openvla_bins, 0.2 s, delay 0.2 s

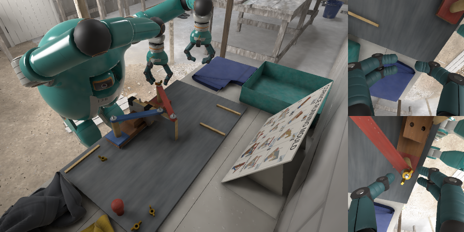R -67 -155 961, 1 74 67, -96 -19 23, 42, tips 0 -30 146, 12 29 146, -12 29 147. L 113 -244 981, 1 75 67, -96 -18 21, 28, tips 0 24 129, 12 -22 131, -12 -22 131. Base. Camera 686, -2 -74 -67

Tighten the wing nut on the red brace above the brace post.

128 128 129 128 67 73 85 128 128 128 128 128 128 128 128 128 128 128 128 128 128 128 58 128 128 128 128 128 128 128 128 128 128 128 128
